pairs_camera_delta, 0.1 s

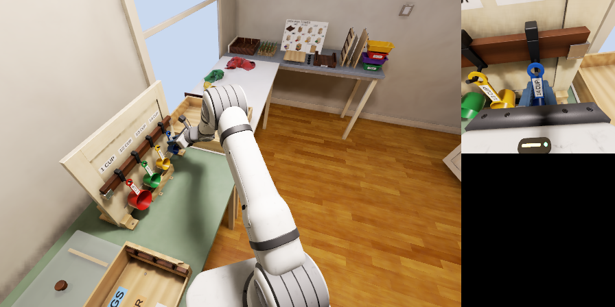R -284 -61 980, -82 13 56, 34 -68 65, 19. Base. Camera 838, 0 -69 -72

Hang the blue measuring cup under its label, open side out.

position x=-2 y=+0 z=+3 rotation rx=+1.0 ry=-1.4 rz=+1.5 grip=-6 | base forward=+0 left=+0 turn_left=+0.0
